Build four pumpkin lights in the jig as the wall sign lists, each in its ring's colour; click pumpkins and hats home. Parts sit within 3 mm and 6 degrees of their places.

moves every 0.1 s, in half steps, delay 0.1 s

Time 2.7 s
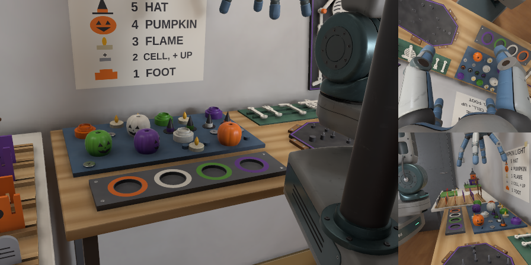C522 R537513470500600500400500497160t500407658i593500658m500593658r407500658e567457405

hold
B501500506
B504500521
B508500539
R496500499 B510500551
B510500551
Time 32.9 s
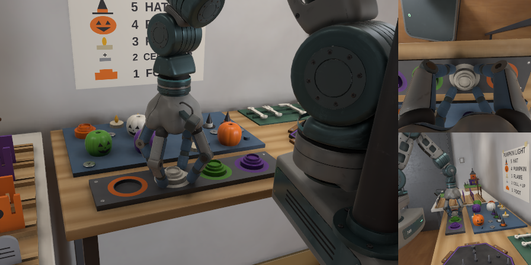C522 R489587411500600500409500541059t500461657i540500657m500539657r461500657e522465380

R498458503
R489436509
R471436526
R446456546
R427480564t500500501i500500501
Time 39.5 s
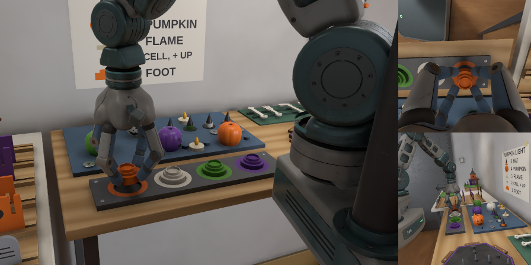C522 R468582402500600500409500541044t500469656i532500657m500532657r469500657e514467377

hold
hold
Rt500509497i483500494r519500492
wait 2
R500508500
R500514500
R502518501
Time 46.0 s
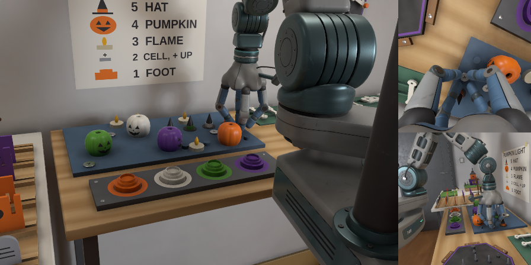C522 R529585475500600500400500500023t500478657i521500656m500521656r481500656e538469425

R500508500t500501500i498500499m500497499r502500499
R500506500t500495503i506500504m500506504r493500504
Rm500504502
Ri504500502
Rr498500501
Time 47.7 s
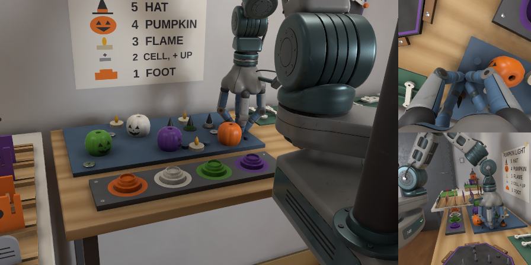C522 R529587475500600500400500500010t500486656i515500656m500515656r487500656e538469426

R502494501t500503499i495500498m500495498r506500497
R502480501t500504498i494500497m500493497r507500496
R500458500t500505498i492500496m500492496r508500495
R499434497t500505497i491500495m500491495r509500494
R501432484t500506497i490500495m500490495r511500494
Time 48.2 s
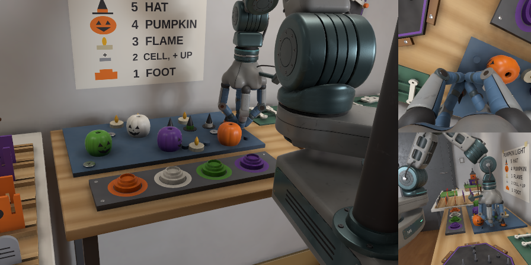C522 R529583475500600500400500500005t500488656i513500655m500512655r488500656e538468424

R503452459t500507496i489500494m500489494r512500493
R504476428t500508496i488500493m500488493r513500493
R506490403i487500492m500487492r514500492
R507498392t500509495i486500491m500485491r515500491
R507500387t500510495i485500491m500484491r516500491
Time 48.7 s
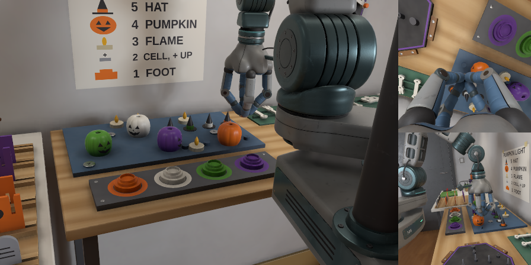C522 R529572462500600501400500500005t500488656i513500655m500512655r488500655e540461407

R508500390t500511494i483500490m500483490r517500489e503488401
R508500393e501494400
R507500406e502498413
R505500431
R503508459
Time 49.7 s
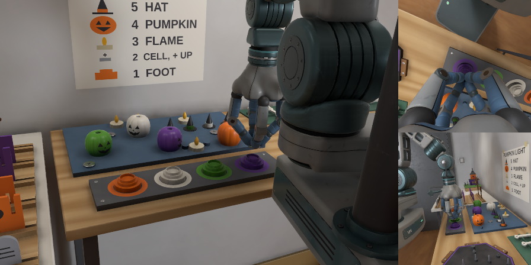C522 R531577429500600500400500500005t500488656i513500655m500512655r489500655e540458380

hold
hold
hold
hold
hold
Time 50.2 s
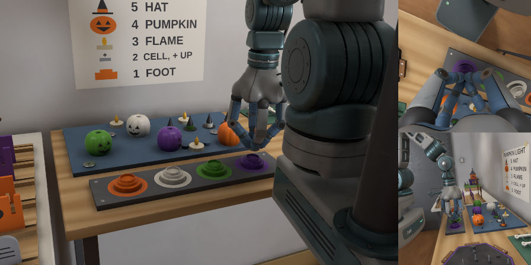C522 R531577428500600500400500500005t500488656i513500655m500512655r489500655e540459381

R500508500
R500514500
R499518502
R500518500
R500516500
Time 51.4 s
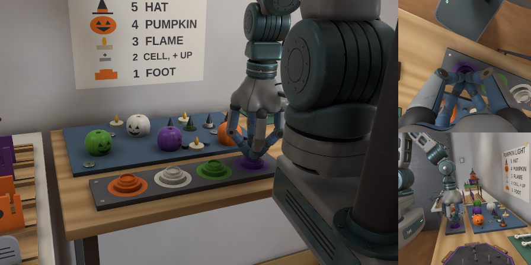C522 R531582428500600500400500500005t500488656i513500655m500512655r489500655e539460385

Rt500490502i509500502m500510502r489500502
Rt500490503i511500503m500511503r488500503
Ri507500502m500507502r493500502
Rt500498500
hold
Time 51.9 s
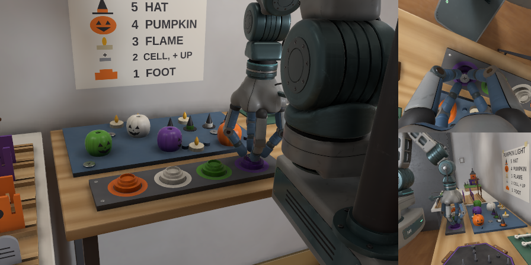C522 R531582428500600500400500500025t500478658i522500657m500522657r478500657e539460385

R500492500
R500478500
R502460501
R501444503
R495446516500504500500e506498466
R482466538500508500500e496506502
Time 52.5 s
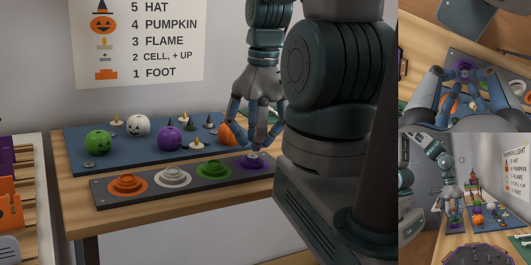C522 R531575429500600500400500500026t500477657i522500657m500522657r478500658e540458379

R470488564500512500500e485512545
R460498586500516500500e477518576
R454502599500518500500e472520589
R453502603500520500500e471526591
R453506603502520501500e473530585
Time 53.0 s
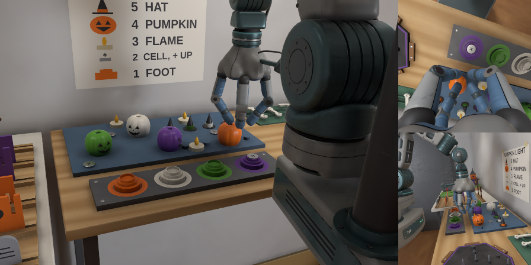C522 R523570446501600500401501512026t500477657i522500657m500522657r478500658e537462390

R456514596501518503500e474536586
R463530581501516503500
R475548560502512501500
R485548533
R493532514502502501500
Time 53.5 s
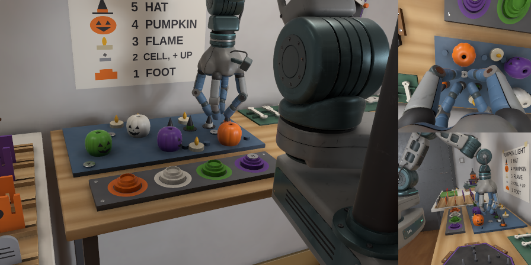C522 R514575468500600499403501526026t500477657i522500657m500522657r478500658e530471412

R499514504
R500504500
hold
hold
hold
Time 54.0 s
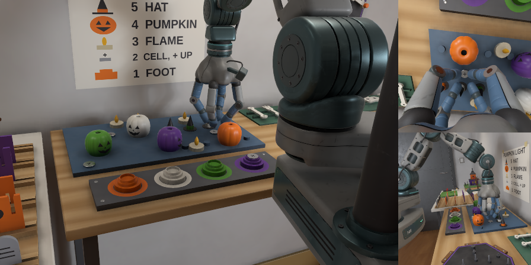C522 R512581471500600500404500528026t500477657i522500657m500522657r478500658e529473415

R501508498
R501516498
R500524500
R500528500
R500524500
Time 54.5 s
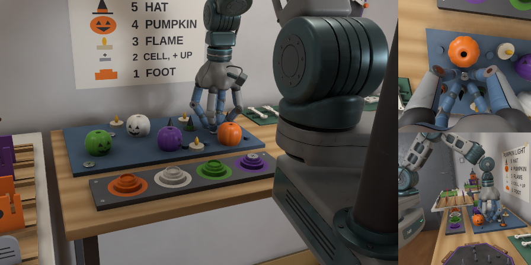C522 R512584471500600500404500528026t500477657i522500657m500522657r478500658e529474417

R500514500
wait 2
Rt500504500i495500500m500495500r505500500
hold
Rt500504500m500495500r505500500
Rt500505500i495500500m500495500r505500500
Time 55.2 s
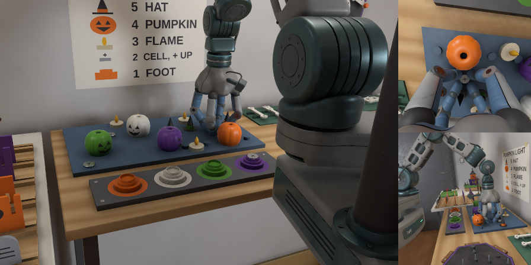C522 R512587471500600500404500528023t500479657i521500657m500521657r479500658e529475418

Rm500496500r502500500
Rt500502499i496500498m500496498r504500498
Rt500503498i493500496m500492496r509500496
Rt500505498i491500496m500491496r510500496
Rt500505498i492500497m500492497r509500496
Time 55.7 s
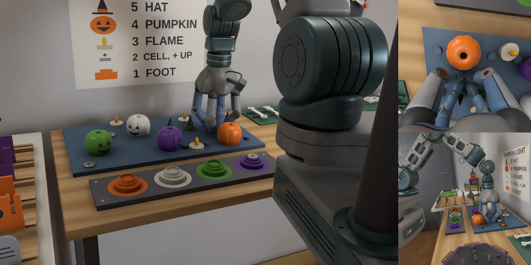C522 R512587471500600500404500528009t500485656i514500656m500513656r487500656e529475418

R501490498i493500497m500493497r507500497
R501472498t500503498i492500496m500492496r508500496
R501446491t500504498i491500495m500491495r509500495
R500430478t500505498i490500495m500490495r510500495
R498440448t500506497i489500494m500489494r512500494
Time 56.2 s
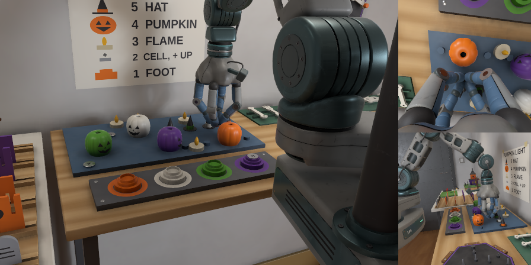C522 R512579469500600500404500528006t500487656i513500656m500512656r488500656e530472415

R497462417i487500493m500488493r513500493
R498482398t500507496i486500492m500487492r514500492
R498494391t500508496i485500492m500485492r515500492e512480410
R498500391t500509495i484500491m500484491r516500491
R499500389i483500490m500483490r517500490
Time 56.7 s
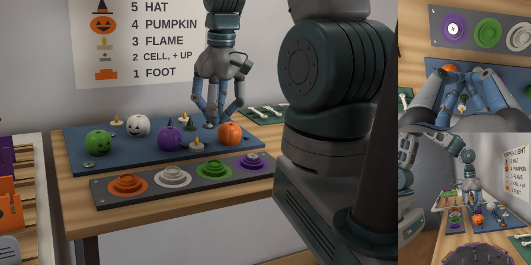C522 R511572446500600500404500528005t500487656i512500656m500512656r488500656e532464394

R497500395t500510494i482500489m500482489r518500489
R498500401t500511494i481500488m500481488r519500488
R499500422
R499502447
R499514476
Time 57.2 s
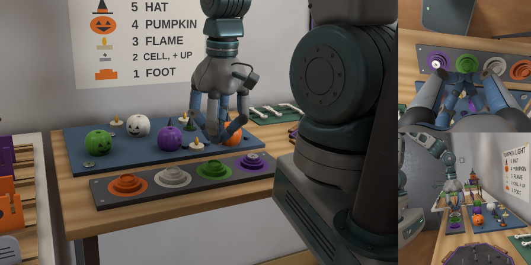C522 R510572422500600500404500528005t500487656i512500656m500512656r488500656e536460374

R498526492
R498528499
R500520500
R502510501
hold
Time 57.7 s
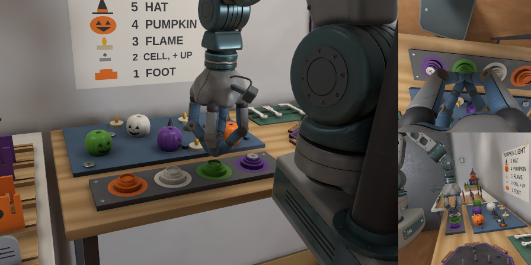C522 R510577419500600500404500528005t500487656i512500656m500512656r488500656e535461376

R500500500
hold
hold
R499506502
R499514502
R499518502
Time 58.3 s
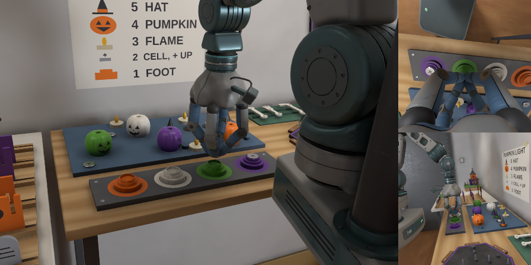C522 R510578419500600500404500528005t500487656i512500656m500512656r488500656e535461376

R500518500
R502516501
R502512501
hold
hold
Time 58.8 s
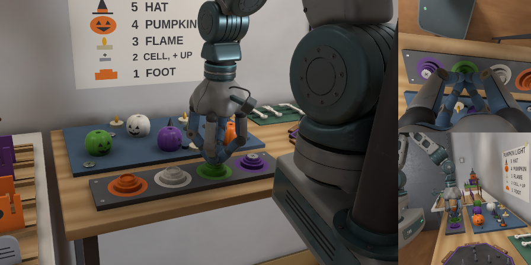C522 R510582420500600500404500528005t500487656i512500656m500512656r488500656e533462379

R500500500
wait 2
Rt500509495i483500490m500484490r517500490
Rt500502498i494500495m500494495r506500495
Rt500493501i506500500m500506500r494500500
Rt500490502i510500502m500511502r490500502
Rt500490503i512500503m500512503r488500503
Rt500495501i507500502m500508502r492500502
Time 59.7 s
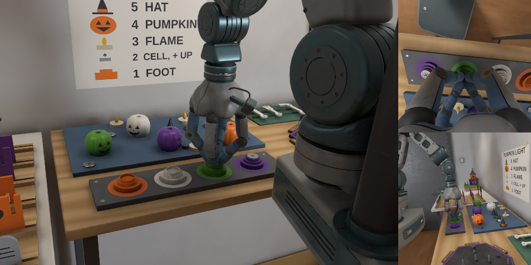C522 R510582420500600500404500528009t500485656i514500655m500513655r487500655e533462379

Rr497500500
hold
R500492500
R500478500m500499500
R496460502
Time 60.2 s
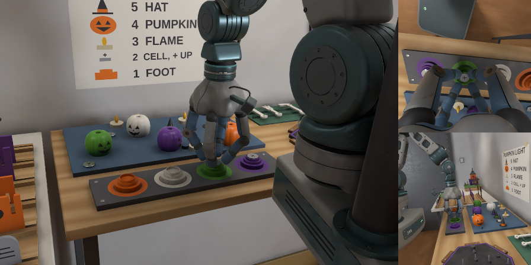C522 R510582420500600500404500528027t500477657i523500658m500523658r478500657e533462379

R488444507500502500500
R468446520500504500500
R441466538500506500500
R420488553500508500500
R409498558500508500500
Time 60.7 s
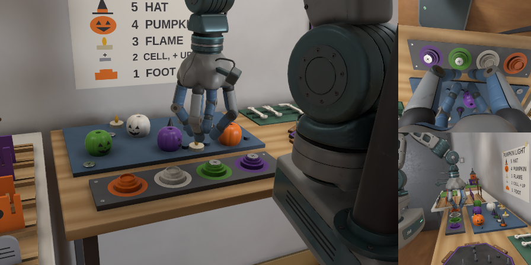C522 R501570425500600500405500531026t500477657i523500658m500522658r478500657e534460376

R407500558500508500500e442534555
R405500560499508502500
R407502558501508503500
R405502560502510501500
R405500560502510501500
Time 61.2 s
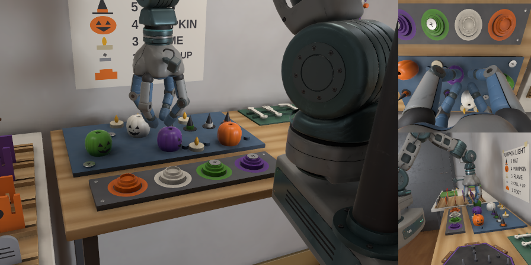C522 R477570441501600500408501538026t500477657i523500658m500522658r478500657e519469392

R405500560501508503500
R408506559501508503500
R412518557501508503500
R426532547501506503500
R449548534501504503500
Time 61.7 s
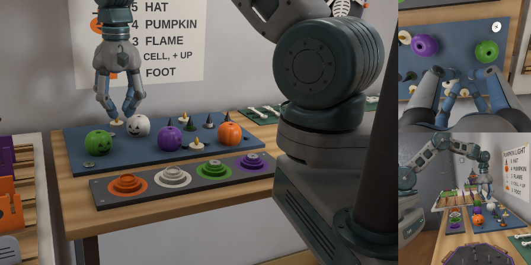C522 R453572457501600500411501545026t500477657i523500658m500522658r478500657e504483409

R471546519
R487530508502502501500
R498514503
hold
hold
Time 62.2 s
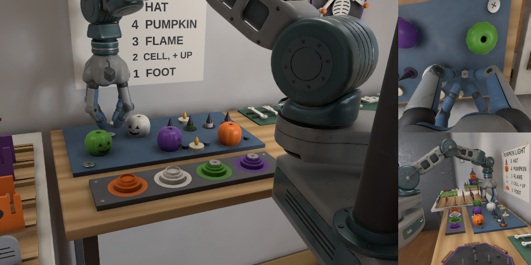C522 R448581461501600500412501547026t500477657i523500658m500522658r478500657e499492415

hold
R500508500
R500516500
R500524500
R500528500e496518499
R500524500
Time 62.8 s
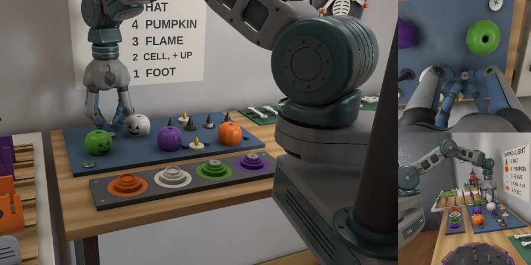C522 R448584461500600500412500547026t500477657i523500658m500522658r478500657e498493416

R500514500
hold
hold
Rm500501500
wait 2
Rt500505500i495500500m500495500r504500500
hold
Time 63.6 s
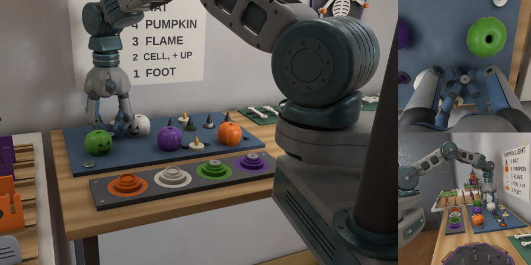C522 R448587461500600500412500547026t500477657i523500657m500522657r478500657e498495416

Ri495500500r504500500
Rt500505500i495500500m500495500r504500500
Ri495500500r504500500
Rt500501500i498500499m500498499r501500500
Rt500504497i492500495m500492495r507500496
hold
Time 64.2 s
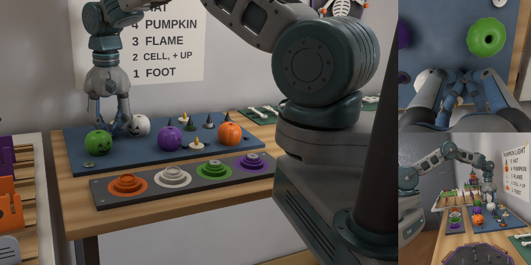C522 R448587461500600500412500547014t500483658i517500658m500517658r483500658e498495416

Rt500506498i492500497m500491497r508500497
Rt500504499i494500498m500494498r506500498
R500494500t500504499i493500498m500493498r506500498
R500480500t500504498i492500496m500492496r507500496
R502462497t500505497i491500495m500491495r509500495
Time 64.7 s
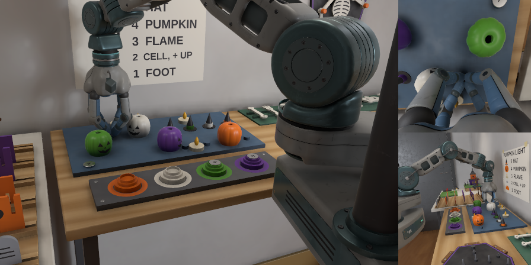C522 R448586461500600500412500547005t500487656i512500656m500512656r487500656e498495416

R509448489t500506497i490500494m500490494r510500495
R526452472i488500493m500488493r511500494
R547472447t500507496i487500493m500487493r512500493
R565490428t500508495i486500492m500486492r513500492
R571498418t500509495i485500491m500485491r514500492
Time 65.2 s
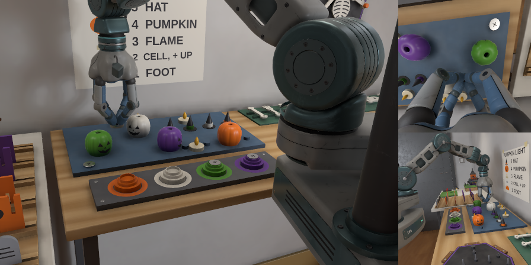C522 R453577455500600500412500547005t500487656i512500656m500512656r487500656e502485409

R575498415t500510495i484500491m500484491r516500491e548450424
R576498414i483500490m500483490
R576500414t500511494i482500489m500482489r518500490
R575500415
R574500417
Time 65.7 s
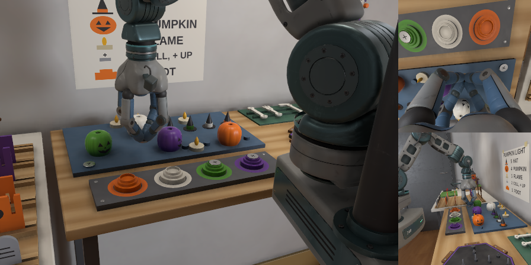C522 R473576430500600500412499547005t500487656i512500656m500512656r487500656e515471390

R571500418e549458448
R561500430
R545500450498500499500
R528500468
R512500486
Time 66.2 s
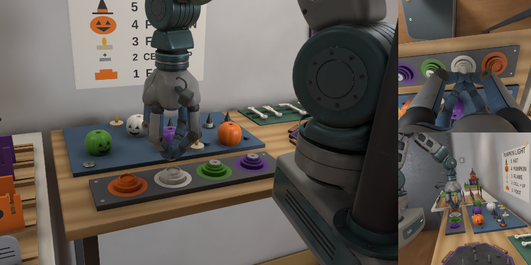C522 R488576412499600500412499547005t500487656i512500656m500512656r487500656e527462376

R504502498
R500506500
R500506500
R500504500
hold
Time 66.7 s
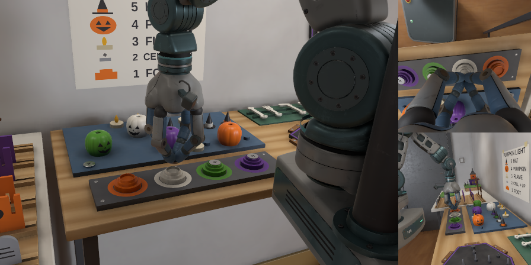C522 R489577411500600500412500547005t500487656i512500656m500512656r487500656e527462375

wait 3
R500506500
R499514502
R499520502
R500518500
R501514498
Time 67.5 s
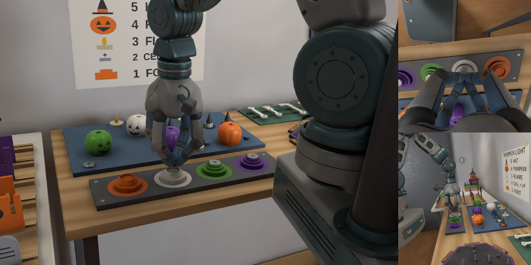C522 R489580411500600500412500547005t500487656i512500656m500512656r487500656e526463376

R500510500
R500506500
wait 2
Rt500510494i484500490m500484490r516500490
Rt500502498i494500496m500494496r506500496
Rt500493500i506500500m500506500r494500500
Rt500490502i511500502m500511502r490500502
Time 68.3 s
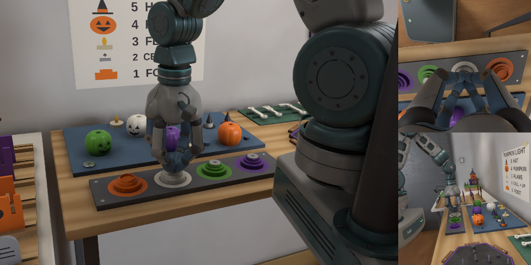C522 R489582411500600500412500547005t500487656i512500656m500512656r487500656e524464377

Ri511500502r489500502
Rr493500502
R500492500i503500501
R500480500
R499474502
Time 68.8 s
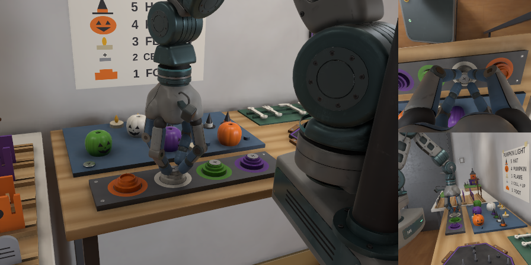C522 R489582411500600500412500547025t500478658i522500657m500522657r478500657e525463377

R497480501
R483488503500504500500
R463496509500510500500
R435500515500516500500
R410502520500522500500
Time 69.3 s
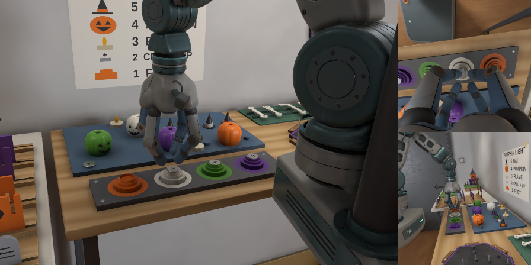C522 R485577412500600500413500550026t500478658i523500658m500522658r477500657e525463376

R396500523500526500500
R392500522500528500500
R394500523499526502500
R397500521501526503500
R416502519501522503500
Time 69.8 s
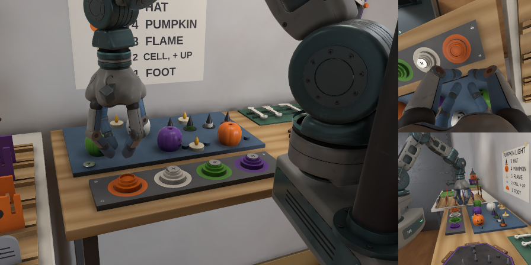C522 R459578418501600500427501568026t500477658i523500658m500522658r477500657e509472385

R439506513501514503500
R466512508501508503500
R486516503
R497512501
R500506500500500500500
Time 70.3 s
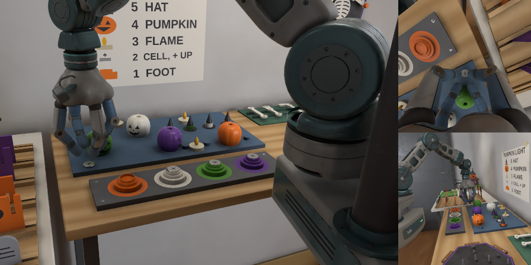C522 R445580421500600500436500577026t500477658i523500658m500522658r477500657e500479390

hold
hold
hold
R502506501
R500516500
R500524500
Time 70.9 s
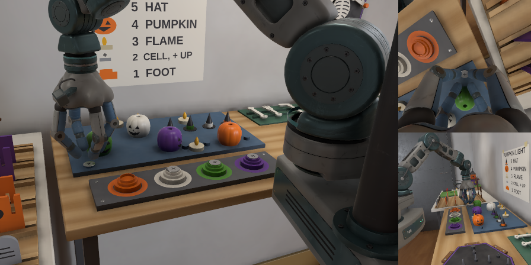C522 R445581421500600500436500577026t500477658i523500658m500522658r477500657e500480390

R501528498
R503524499
R500514500
hold
hold
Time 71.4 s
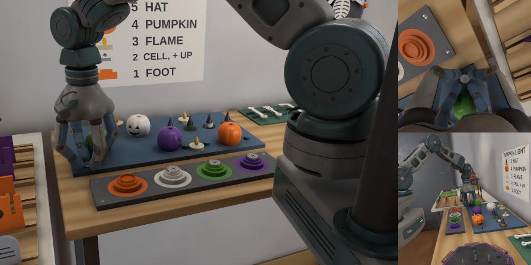C522 R445587421500600500436500577026t500477658i523500658m500522658r477500657e498482391

hold
Rt500505500i495500500m500495500r505500500
hold
Rt500505500i495500500m500495500r505500500
Rt500505500i494500500m500494500r505500500
Rt500503499i495500498m500495498r504500498
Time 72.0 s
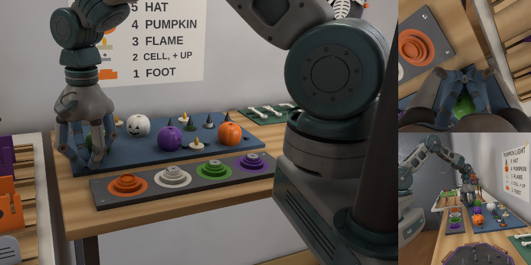C522 R445587421500600500436500577017t500482658i518500658m500518658r482500658e498482391

Rt500505497i492500496m500492496r507500496
hold
Rt500506498i492500497m500492497r508500497
R502494501t500505499i494500498m500493498r506500498
R502480501t500505499i493500497m500493497r508500497
